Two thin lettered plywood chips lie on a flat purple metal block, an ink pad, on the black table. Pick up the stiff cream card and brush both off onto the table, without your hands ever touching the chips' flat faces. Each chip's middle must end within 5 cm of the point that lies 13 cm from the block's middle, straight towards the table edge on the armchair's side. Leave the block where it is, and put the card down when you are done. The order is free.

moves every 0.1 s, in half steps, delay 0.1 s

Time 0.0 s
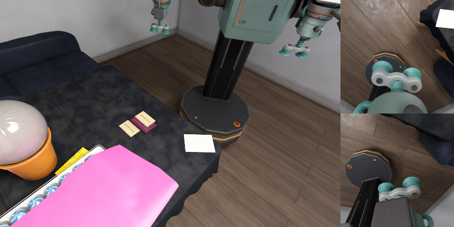C547 R499580436500600500401500514040e558483459 L597561372500600500401500514040e644495436

hold
R506502487
R517508466499498503500
R527514441499496505500
R538518423500496507500
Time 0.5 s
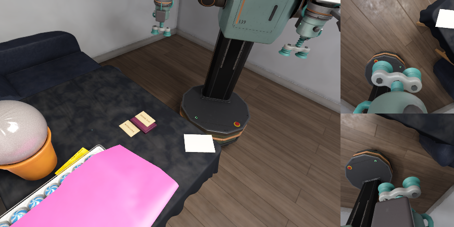C547 R501582431499600500401499513040e559484458 L597561372500600500401500514040e644495436

R541520414500496507500
R544524410498496508500e519522474
R544526410498496508500e507516481
R544524410498496508500e497514483
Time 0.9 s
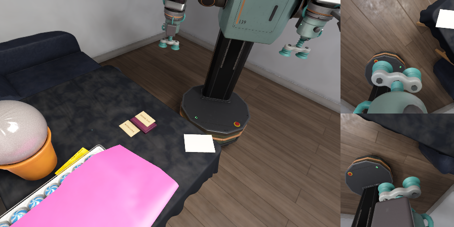C547 R510586413493600500401493510040e564488452 L597561372500600500401500514040e644495437

R544524410498496508500e495518477
R543526408498496508500e493522474
R544530410500496507500e500532465
R544530410500496507500
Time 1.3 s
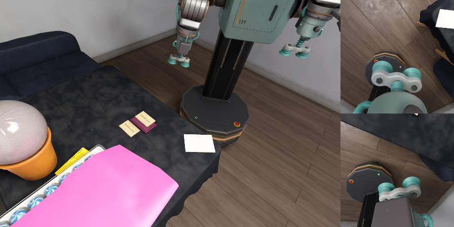C547 R519592395488599499401488507040e563492448 L597561372500600500401500514040e644495436

R542530411498496508500
R542532411498496508500
R541534414498496508500
R541538414498494508500
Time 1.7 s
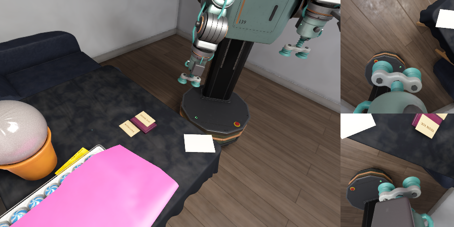C547 R528598376482598499402482504040e565502439 L597561372500600500401500514040e644495436

R540540415498496508500
R540544415500496507500
R539548418500496507500
R537552419499496505500
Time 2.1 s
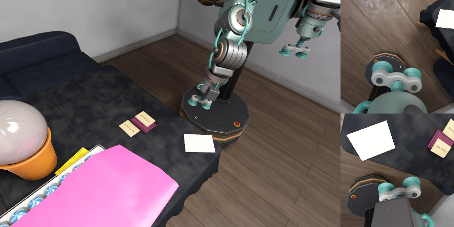C547 R537607358477597499403477501040e566516429 L597561372500600499401500514040e644495436

R533552428499496503500
R528552438499496503500
R520546455498496501500
R514538468
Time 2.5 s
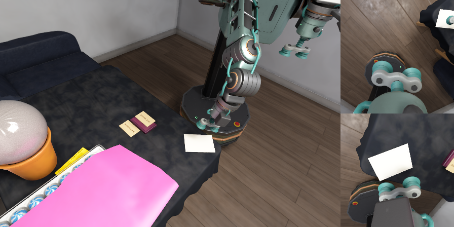C547 R543616345474597498403474499040e564536422 L597561372500600500401500514040e644495436

R509524480500498500500
R504512491
hold
hold
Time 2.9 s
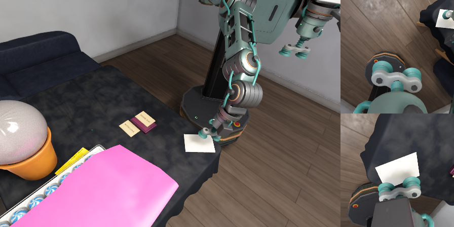C547 R545622340474597498403474498040e562547419 L597561372500600500401500514040e644495436

R498502501
R497518502
R494534501
R491542501500498500500
R490542499
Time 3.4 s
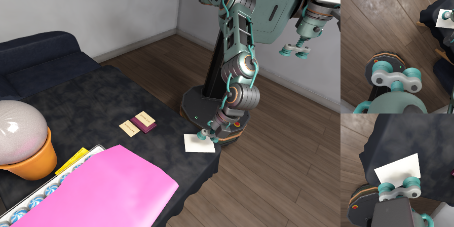C547 R545626341474597498403474498040e562549419 L597561372500600500401500514040e644495436

R490534499
R493528500
R493522500
R491522501
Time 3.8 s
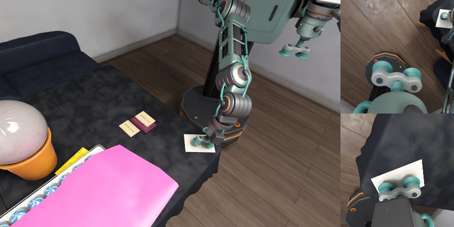C547 R543633340474597498403474497040e560555419 L597561372500600500401500514040e644495436

R489516497
R490514499
R493508500
hold
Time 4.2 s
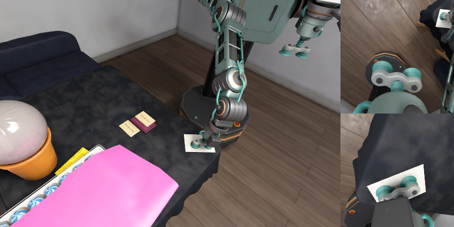C547 R541637340474597498403474497040e558559418 L597561372500600500401500514040e644495436

hold
R500500500498500501460
hold
R500502500500500500500
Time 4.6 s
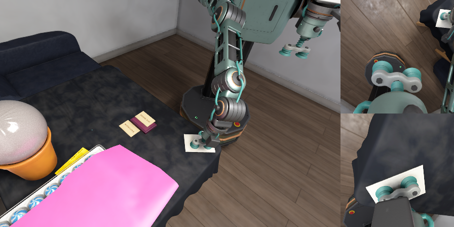C547 R540637340474597497403474497040e558559418 L597561372500600500401500514040e644495436

hold
hold
hold
hold
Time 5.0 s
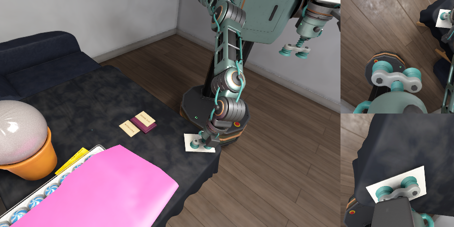C547 R540637340475597497403475497000e558559418 L597561372500600500401500514040e644495436

hold
R498486501
R495470503501496502500
R487456506499486498500
R477454512497476495500
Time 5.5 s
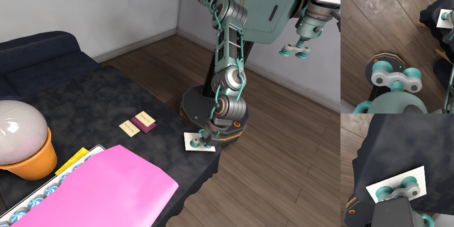C547 R540634340475597497403475496000e558555418 L597561372500600500401500514040e644495436

R464460515494472490500
R458470516489470486500
R454480514486470485500
R452484513484470486500
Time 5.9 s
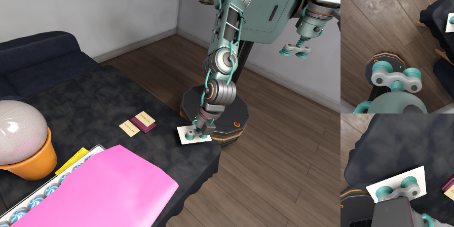C547 R533626343483598488404481479000e556541420 L597561372500600500401500514040e644495436

R452486513484470489500
R450488514482470490500
R450492514482470490500
R448496515480472491500
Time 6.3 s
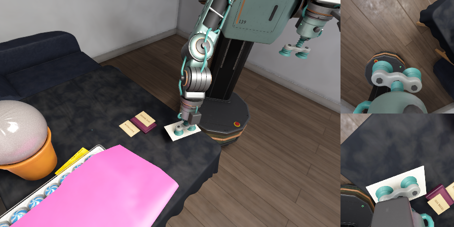C547 R523624346496597475409486460000e549533422 L597561372500600500401500514040e644495436

R450500514480472491500
R452504513479472492500
R455508511480474494500
R461512510482478494500
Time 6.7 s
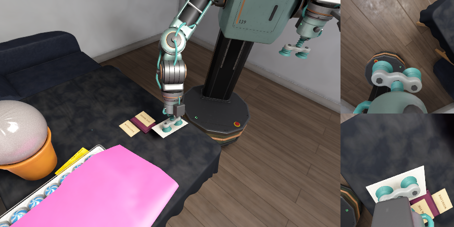C547 R513623349509592462418485444000e538531424 L597561372500600500401500514040e644495436

R472514508486484497500
R483512506487488498500
R492510502
hold
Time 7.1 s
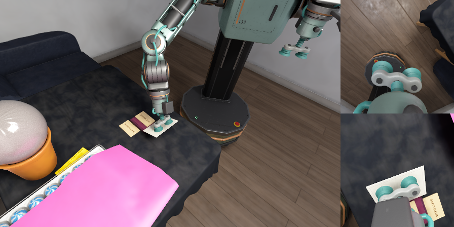C547 R507626350517587454426481436000e530534425 L597561372500600500401500514040e644495436

R500502500500500500500
R500500500
hold
R500500500
hold
R497502502
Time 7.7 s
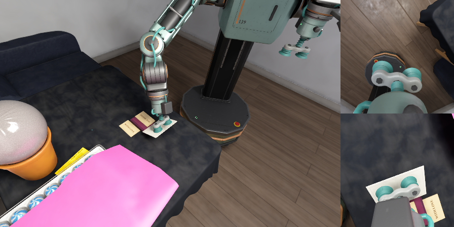C547 R506627350518587453426480435000e530535425 L597561372500600500401500514040e644495436

R494506506
R494508506
R498508504
R500506500
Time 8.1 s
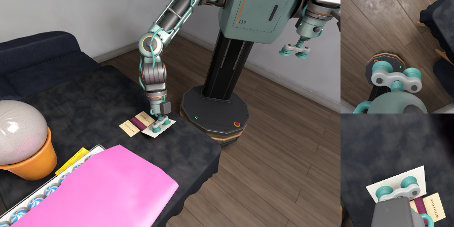C547 R505628351518587453426480435000e529536425 L597561372500600500401500514040e644495436

R502506499
R500508500
R500508500
R500500500
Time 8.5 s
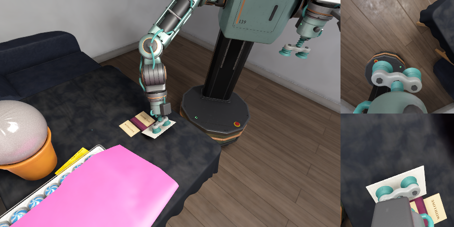C547 R505629351518587453426480435000e529537425 L597561372500600500401500514040e644495436

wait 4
R500500500
hold
R498498501
R496496505
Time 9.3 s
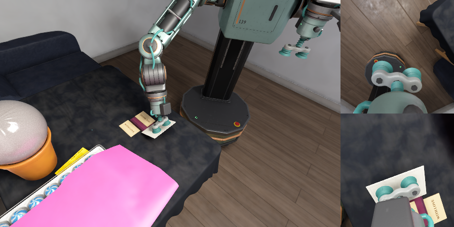C547 R505629351518587453426480435000e529537425 L597561372500600500401500514040e644495436

R487498513
R478498521
R468500531
R463500535
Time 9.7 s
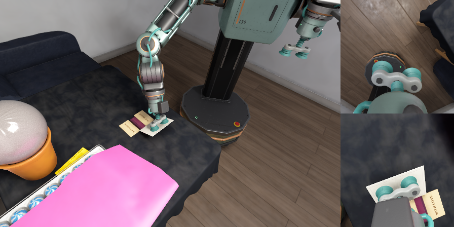C547 R503629354518587453426480435000e528536426 L597561372500600500401500514040e644495436

R458500539
R460500538
R461500540
R462500542
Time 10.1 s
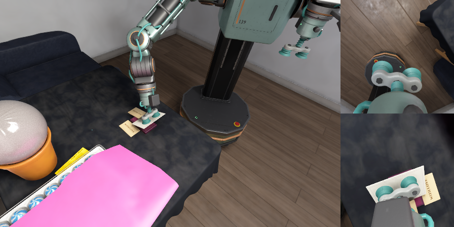C547 R494629361518587453426480435000e523534428 L597561372500600500401500514040e644495436

R465504542
R466508540
R466512537
R468512536
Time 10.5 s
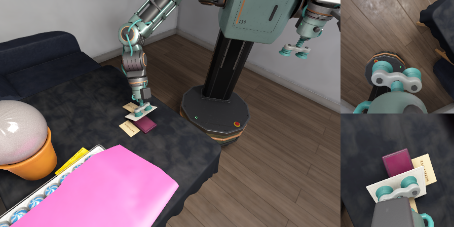C547 R487629370518587453426480435000e518533430 L597561372500600500401500514040e644495436

R474508530
R484504519
R502502499
R512500486
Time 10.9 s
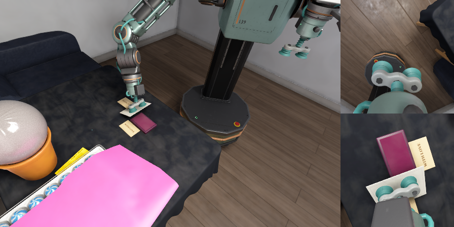C547 R481631376518586453426480435000e514534432 L597561372500600500401500514040e644495436

R516496481
R514496484
R509496492
hold
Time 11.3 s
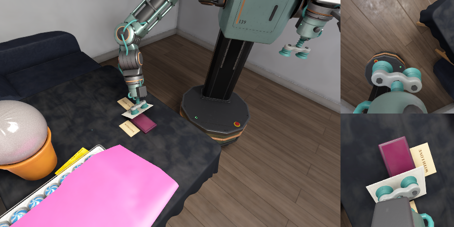C547 R484631373518587453426481435000e516534431 L597561372500600500401500514040e644495436

hold
hold
R486494488
R473490474
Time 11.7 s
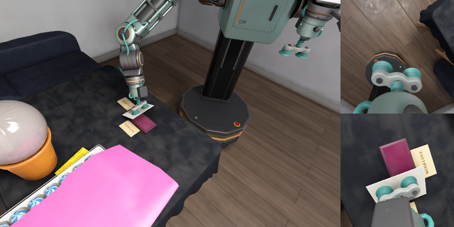C547 R484631373518587453426480435000e516534431 L597561372500600500401500514040e644495436

R461488458
R455488445
R452490433
R456494428
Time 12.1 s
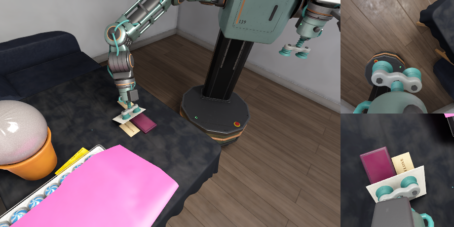C547 R476628363518587454427481435000e510540433 L597561372500600500401500514040e644495436

R474500431
R493506439
R507506442497502499500e491604512
R524506443495502496500e513572499
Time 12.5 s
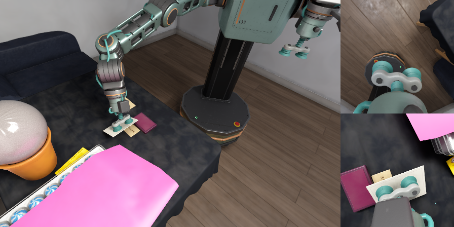C547 R472628351518587454427481435000e501561437 L597561372500600500401500514040e644495436

R546506444494502494500
R555506448492500495500
R550504455493500497500
R539500467495500496500e526508484
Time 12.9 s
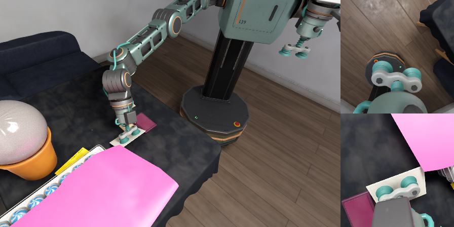C547 R481630339521584451426481436000e505572435 L597561372500600500401500514040e644495436

R528500476496500498500e519500489
R517500485e511494491
Re504494495
hold
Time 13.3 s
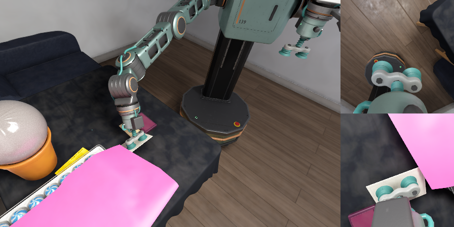C547 R486630335523583449425481436000e510573432 L597561372500600500401500514040e644495436

hold
hold
R498502501499500498500
R497504502496500498500
R497506502496500498500e493498504
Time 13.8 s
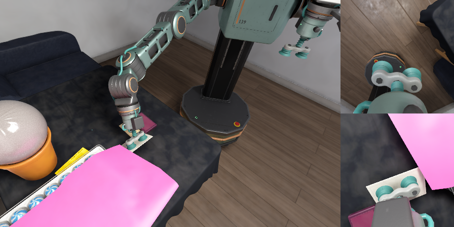C547 R486630335523583449425481436000e510573432 L597561372500600500401500514040e644495436

R498506501e497498502
R500508500e502502499
R502508499e502504499
R500498500e500502500
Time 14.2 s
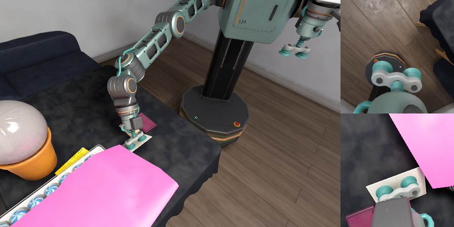C547 R485631335524582448425481436000e509573433 L597561372500600500401500514040e644495436

R500498500e498502501
hold
hold
hold
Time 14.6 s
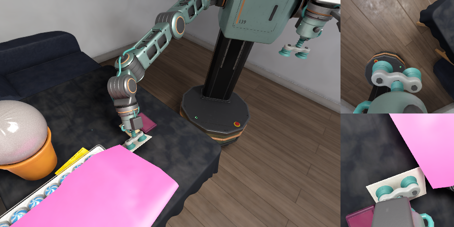C547 R485631335524582448425481436000e509573433 L597561372500600500401500514040e644495436

hold
R493500504e492486502
R487498513
R479498520
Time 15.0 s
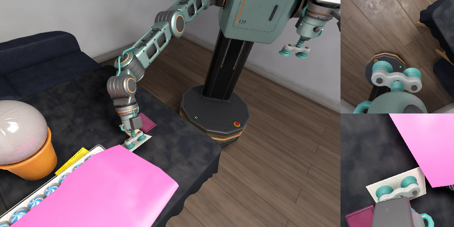C547 R485631335524582448425481436000e508572433 L597561372500600500401500514040e644495436

R474498523499502498500
R472500524499504498500
R468500524500508500500
R469498519501516502500
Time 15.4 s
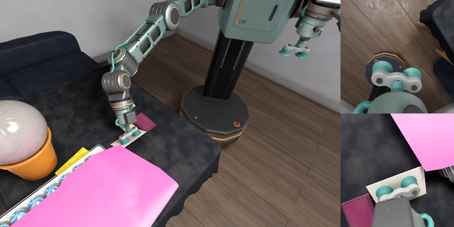C547 R479631340524581447424482438000e503566436 L597561372500600500401500514040e644495436

R470500512500524500500
R472498508500528500500
R472500508501528502500
R473500509501528502500
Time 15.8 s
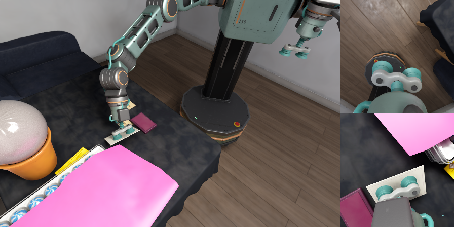C547 R473631343515582444415482451000e500559437 L597561372500600500401500514040e644495436

R472500512498526501500
R471498522498522501500
R473500533501514502500
R478500537501508502500
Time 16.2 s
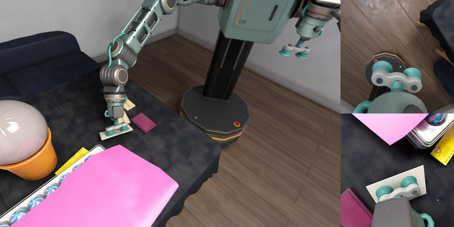C547 R467631346506581442408482465000e499553439 L597561372500600500401500514040e644495436

R481500535
R483498534500500500500
R486500532
R488500526
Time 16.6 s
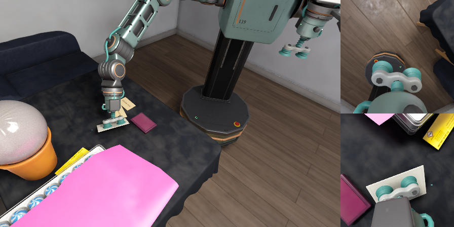C547 R463631354503582442407481468000e495547442 L597561372500600500401500514040e644495436

R491500520
R499498505
R505498492
R508498486
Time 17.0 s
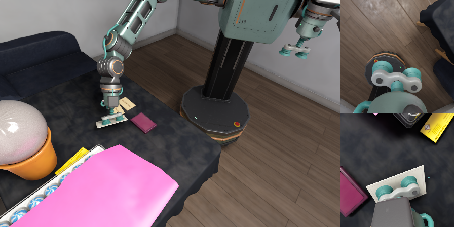C547 R461631357504582442407482468000e493545445 L597561372500600500401500514040e644495436

R507496484
hold
R501496497
hold
